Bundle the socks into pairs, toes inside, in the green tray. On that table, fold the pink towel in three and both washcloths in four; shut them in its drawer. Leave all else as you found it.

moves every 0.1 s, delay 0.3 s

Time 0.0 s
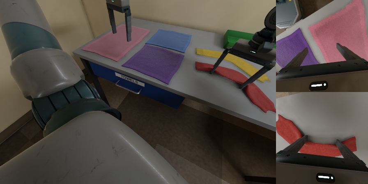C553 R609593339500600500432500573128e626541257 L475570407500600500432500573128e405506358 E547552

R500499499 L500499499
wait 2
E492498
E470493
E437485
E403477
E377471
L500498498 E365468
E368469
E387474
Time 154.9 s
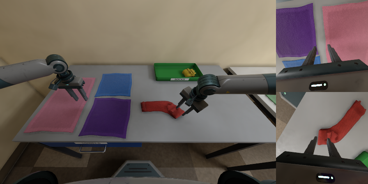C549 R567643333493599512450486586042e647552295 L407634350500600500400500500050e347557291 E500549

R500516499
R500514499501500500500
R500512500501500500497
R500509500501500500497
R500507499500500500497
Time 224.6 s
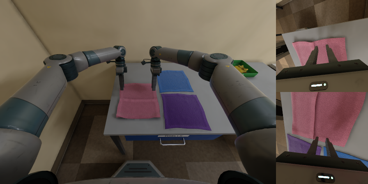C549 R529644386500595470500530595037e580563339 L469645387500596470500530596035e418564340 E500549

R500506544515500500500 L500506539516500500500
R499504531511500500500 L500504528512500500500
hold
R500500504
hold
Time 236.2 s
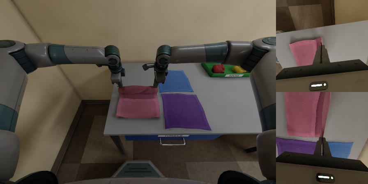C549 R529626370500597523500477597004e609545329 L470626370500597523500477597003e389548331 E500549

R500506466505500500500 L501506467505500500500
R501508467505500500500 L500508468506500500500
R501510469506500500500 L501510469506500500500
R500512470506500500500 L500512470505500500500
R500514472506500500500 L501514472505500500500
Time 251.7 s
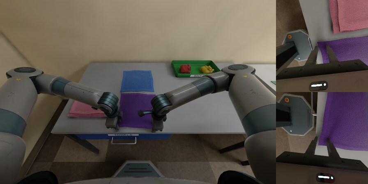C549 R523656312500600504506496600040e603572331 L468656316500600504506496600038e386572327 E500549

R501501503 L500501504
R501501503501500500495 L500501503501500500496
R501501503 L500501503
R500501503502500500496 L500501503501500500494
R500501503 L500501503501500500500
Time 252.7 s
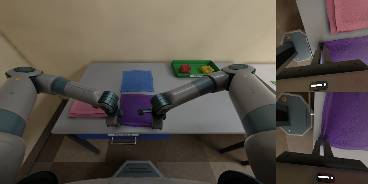C549 R523656315500600506506494600012e603571331 L468656318500600506507494600011e386571328 E500549

R500500499500500500494 L500501499500500500494
R500501499500500500494 L500501499500500500494
hold
hold
L500501499
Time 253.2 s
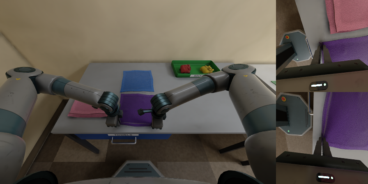C549 R523656316500600506507494600005e603571331 L468656319500600507507493600012e386571328 E500549

R500501499500500500490
hold
L500501499500500500490
hold
hold
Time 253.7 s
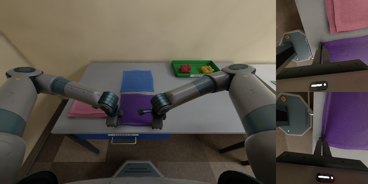C549 R523656316500600507507493600004e603571331 L468656319500600507507493600005e386571328 E500549

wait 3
R501491499499499500500 L501491499498499500500
R502481500497499500500e503482501 L501481499497499500500
R502473500497498500500e504474502 L501473499496499500500
R502470500496499500500e504474501 L501470498497499500500
R502469500496499500500 L502469498497499500500
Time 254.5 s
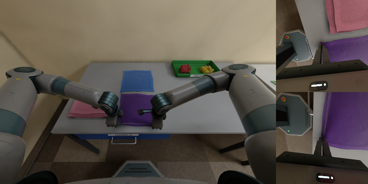C549 R523655315500600506506494600004e604569331 L468655318500600506506494600005e386570328 E500549

R502469501496499500500 L502469498496499500500
R502470501496499500500 L502470499496499501500
R502470501496499500500 L501470498496499501500
R502470500496499499500 L502470499496499500500
R502470500496498499500 L502470498496498500500
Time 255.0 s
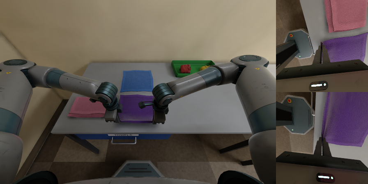C549 R524643316500600501505499600004e606559331 L469643318501600501505499600005e385561329 E500549

R502470500497498500500 L502470499496498500500
R502470500497499500500e504477497 L501470498496499500500e502478500
R502470500496499500500 L501470498496499500500
R502470500496499500500 L501470498496499500500
R502470500496499500500 L501470498496499501500
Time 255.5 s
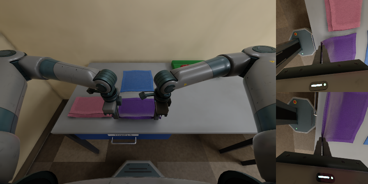C549 R525630317500600496503504600004e608550330 L469630318500600496503504600004e385552329 E500549

R501471501496499500500 L502471499497499501500
R501480500 L502480499
L501489499
L500497498499500500500
R500499499
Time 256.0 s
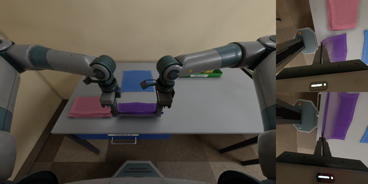C549 R525618317500600490501510600004e610542329 L470618318500600491501509600004e386544329 E500549

hold
hold
L500499499
hold
hold
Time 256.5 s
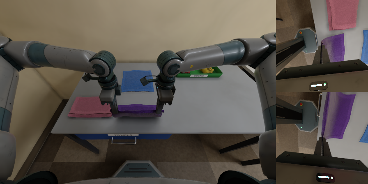C549 R525616317500599490501510599004e609542328 L470617318500600490501510599004e386544329 E500549

R500509500498499500500 L500509501498499500500
R501518502497499500500 L500518502496499500500
R501524505496500500500 L500524505495500500500
R501523507495500500500 L501523507495500500500
R500519509494500500500 L501520509495500500500
R500516511493500500500 L500517511494500500500
R500514515493500500500 L500514514493500500500
R500512517492500500500 L500512517492500500500
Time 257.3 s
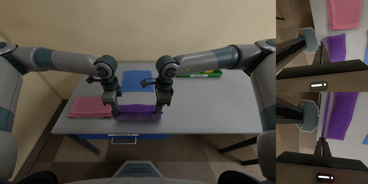C549 R526624319500599485501515599004e610549329 L470624320500599484501516599004e386551329 E500549

R500511519492500500500e495509503 L500511519492500500500
R501511519492500500500 L500511519492500500500
R501511519492500500500 L500511519492500500500
R500510518492500500500 L500511518491500500500e510510505
R500510518491500500500 L500510518491500500500e513510506
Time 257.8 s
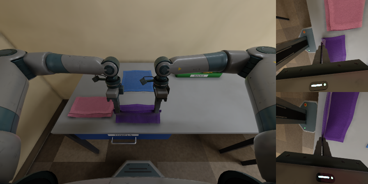C549 R525630326500596473501527596004e608554330 L470630327500596474501526596004e388556330 E500549

R500510518491500500500 L500510518491500500500e513509506
R500511517491500500500 L500510517491500500500
R500512516491500500500 L500512516491500500500
R500513515491500500500 L500513515491500500500
R500514514491500500500 L499514514491500501500
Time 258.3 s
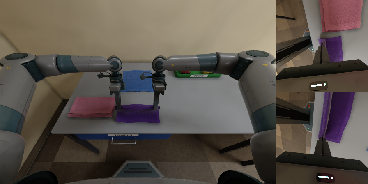C549 R526635334499592461501539592004e604559332 L470635335500592461501539592004e392560332 E500549

R500516513491500500500 L500516513491500500500
R501517512491500500500 L500516511491500500500
R500517510491500500500 L500517510491500500500
R501516509491500499500 L500516509491500501500
R500516508491500499500 L500515508491500500500
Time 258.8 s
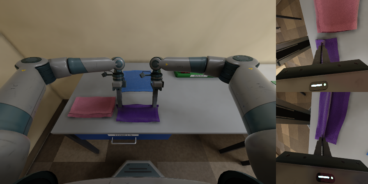C549 R526641341499586449501551586004e597566334 L470641341500586449501551586004e399567334 E500549

R500515507491500500500 L500515507491500500500
R500514506491500500500 L500514506492500500500
R500513505491500500500 L500513504492500500500
R501512503491499500500 L500512503492501501500
R500511502492499500500 L500510502492501500500
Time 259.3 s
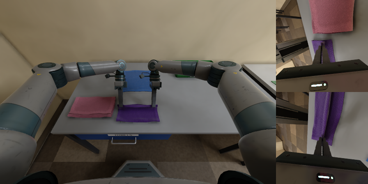C549 R526648345499578438501562578004e589573335 L470648346500578438501562578004e407574336 E500549

R500507501 L500507501494500500500
R500503499497500499500 L499503500497500500500
hold
hold
hold
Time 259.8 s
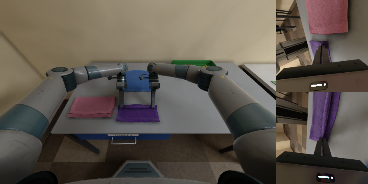C549 R526653347499571430500570571004e582578336 L470653347500571430501570571004e414579336 E500549

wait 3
R501499499
hold
hold
R501499497 L500499497499500500500
R501499495500500501510 L500499496500500500510
R500498495500500501505 L500499495500500500505
R500498497500500500504 L500498496500500500514
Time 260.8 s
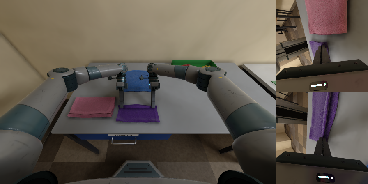C549 R526653347500571429501571571004e582578336 L470653347499571430501570571004e414579336 E500549

R500498497 L500497497
R500497498500500500512 L500495498499500500522
R500495498 L500494499
R500496499 L500494499500500500500
hold
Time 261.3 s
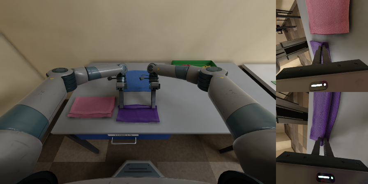C549 R526653346500570429501571570019e584578336 L470653346499571430501570571014e413579336 E500549

R500497499 L500497499
Le504497502
hold
hold
hold
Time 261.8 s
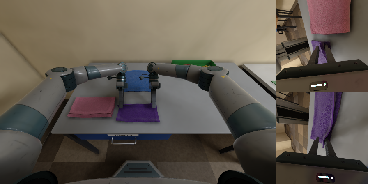C549 R526651346499571429500571571026e584577336 L470651346499571429501571571026e412578336 E500549

hold
hold
hold
hold
R500493504 L500492505
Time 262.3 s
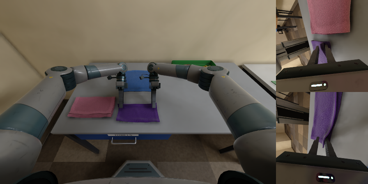C549 R526651346499571429500571571026e584577336 L470651346499571429501571571026e413577336 E500549

R500487509 L500486511
R500482513 L500480515
R500482513 L500481515
R500484513 L500484512
R500485511 L500487509501499501500
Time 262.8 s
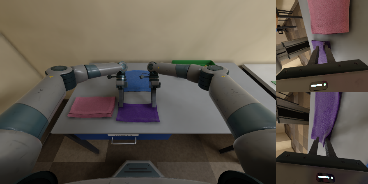C549 R526649348499571429500571571026e583575336 L470648348500571429501571571026e414575337 E500549

R501488510504500500500 L500492504502494503500
R502489509507500500503 L500496501505487505503
R505490509510500500500 L500498499506483506500
R507490509510500500500 L499499498507481506500e475491495
R510491509510500500500 L499499498507480507500
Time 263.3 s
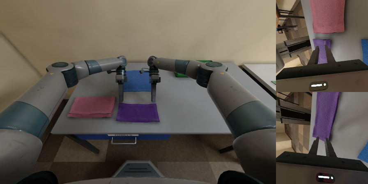C549 R526643353499572431500569572026e582571337 L470643353501572430497570572026e414573338 E500549

R512492509510500500500 L500499498507480507500
R515492509510500500500 L500499498507480507500
R517492509510500500503e520484495 L500499498507480506503
R521492508510500500500 L499499497507480507500
R523492508511500500500 L499499497507480507500
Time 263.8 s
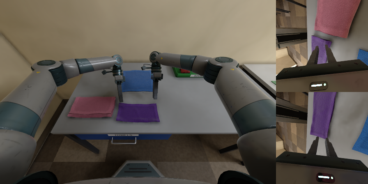C549 R530639357499581442501558581029e590565336 L470643353511579440470560574029e402568335 E500549

R526493507510500500500 L499499496507481507500
R528493508510500500500 L499499496507481507500
R530494507510500500500 L499499495507481506500e483488493
R532493507510500500503 L499500494507480507503e481488491
R534493507511500500500 L499500493507480506500e485488493
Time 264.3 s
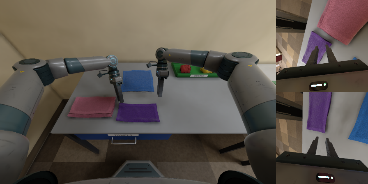C549 R539636361499589455501545589032e601559333 L470643352518586453444548567032e392564331 E500549

R536494506510500500500 L499500492507480507500e486490493
R539495506510500500500 L498499492507481507500
R541495506510500500500 L498500490507481507500
R543495506510500500500 L498500489507481507500
R544496505510500500503 L499500488507480507503
